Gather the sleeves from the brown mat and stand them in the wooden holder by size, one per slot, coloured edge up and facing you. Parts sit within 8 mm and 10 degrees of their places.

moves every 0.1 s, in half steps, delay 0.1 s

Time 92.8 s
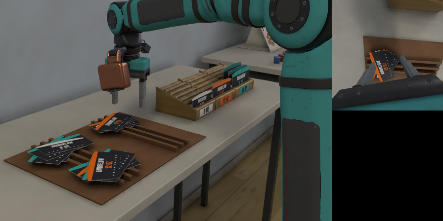C520 R476595512501600500596499472068

R472532477
R491518492
hold
hold
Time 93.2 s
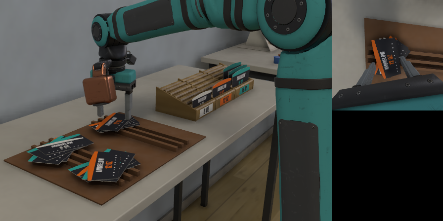C520 R469602507501600500597499475068

hold
R501506499
R501514499
R501516499
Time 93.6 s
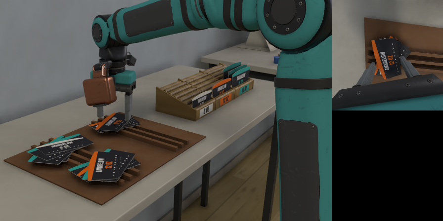C520 R469602507500600500597500475068

R501512499
hold
hold
hold
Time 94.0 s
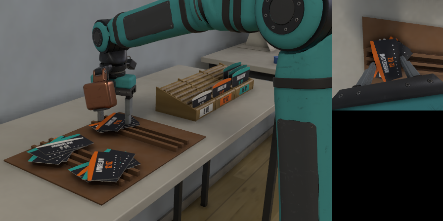C520 R470605507500600500597500475068

R500500497501500501492
hold
hold
hold
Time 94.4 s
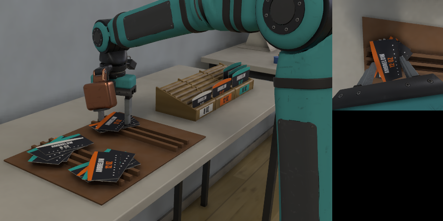C520 R470605507500600500597500475065

R501500499500500500492
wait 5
R500492497
R504482496500502500500
R527470492500514500500
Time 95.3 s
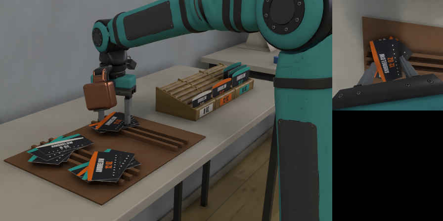C520 R470605507500600500597500475065

R552464488500530500500
R572470484501558501500
R577480481500582500500
R577488481500600500500
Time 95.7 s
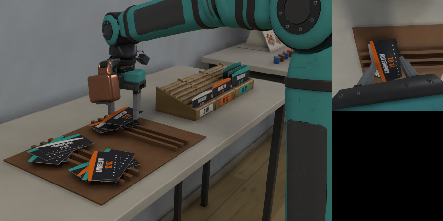C520 R478600505500600500589500455065

R577492481500606500500
R580496481501606499500
R583496481501606499500
R584498482500606500500
